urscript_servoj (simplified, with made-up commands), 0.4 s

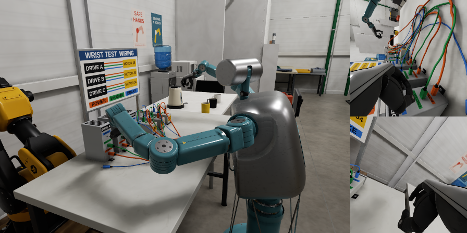R joints 133 70 -91 77 76 -71 30, 632 -527 226, 20 3 -98, 92 -36 18, 16, tips 17 25 107, 17 68 108, 6 43 74. L joints 96 52 -61 82 100 -61 -79, 693 264 126, 64 0 -77, 0 100 0, 0, tips 17 -41 106, 19 -51 108, 7 -43 73. Torso joints 144. Base. Camera 29 1038 530, 39 -87 -30, -92 -40 -2
right: servoj([2.3286, 1.2241, -1.5876, 1.3497, 1.3211, -1.2421, 0.5191])
right: rq_move(213)
right: set_thumb([0.017, 0.025, 0.107])
right: set_index([0.017, 0.068, 0.108])
right: set_middle([0.006, 0.043, 0.074])
left: servoj([1.6827, 0.8997, -1.0570, 1.4243, 1.7516, -1.0708, -1.3790])
left: rq_move(255)
left: set_thumb([0.017, -0.041, 0.106])
left: set_index([0.019, -0.051, 0.108])
left: set_middle([0.007, -0.043, 0.073])
set_torso([0.144])
set_base([0.000, 0.000, 0.0000])

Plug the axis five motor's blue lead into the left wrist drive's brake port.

right: set_index([0.017, 0.069, 0.108])
right: set_middle([0.006, 0.044, 0.073])
left: servoj([1.6871, 0.9923, -1.1010, 1.5068, 1.6690, -0.9776, -1.2492])
left: rq_move(225)
left: set_thumb([0.017, -0.028, 0.107])
left: set_index([0.017, -0.066, 0.108])
left: set_middle([0.006, -0.044, 0.074])
set_base([0.000, 0.000, 0.0001])
